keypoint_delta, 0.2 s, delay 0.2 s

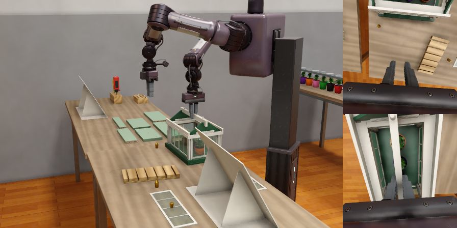R 109 527 1960, 0 100 0, -93 0 -38, 11. L -107 400 1899, 0 100 0, 38 0 -93, 19. Base. Camera 732, 0 26 97, 100 1 0

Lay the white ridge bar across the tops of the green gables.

R500502500514499506486499494 L499500500501501500501501500 B500500500
